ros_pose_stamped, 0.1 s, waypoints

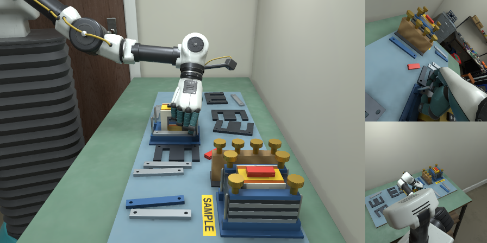R 461 -573 47, -5 9 -99, -42 -91 -6, 13, tips 17 28 107, 18 67 108, 6 44 73, -10 41 64, -21 39 59. Base. Camera 219 -1243 398, 28 87 -41, 95 -31 -1
pose: {position: {x: 0.4606, y: -0.5727, z: 0.0466}, orientation: {x: -0.975, y: 0.214, z: 0.035, w: 0.038}}
gripper: {position: 0.0126}
thumb: {thumb_x: 0.0174, thumb_y: 0.0276, thumb_z: 0.1066}
index: {index_x: 0.0176, index_y: 0.0665, index_z: 0.1083}
middle: {middle_x: 0.0062, middle_y: 0.0437, middle_z: 0.0730}
ring: {ring_x: -0.0100, ring_y: 0.0413, ring_z: 0.0643}
little: {little_x: -0.0211, little_y: 0.0391, little_z: 0.0585}
base: {forward: 0.0000, left: 0.0000, turn_left: 0.000}

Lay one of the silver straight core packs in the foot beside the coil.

pose: {position: {x: 0.4609, y: -0.5721, z: 0.0469}, orientation: {x: -0.976, y: 0.211, z: 0.036, w: 0.040}}
gripper: {position: 0.0128}
thumb: {thumb_x: 0.0176, thumb_y: 0.0275, thumb_z: 0.1067}
index: {index_x: 0.0172, index_y: 0.0664, index_z: 0.1083}
middle: {middle_x: 0.0062, middle_y: 0.0438, middle_z: 0.0729}
ring: {ring_x: -0.0100, ring_y: 0.0403, ring_z: 0.0662}
little: {little_x: -0.0208, little_y: 0.0391, little_z: 0.0588}
base: {forward: 0.0000, left: -0.0001, turn_left: -0.001}
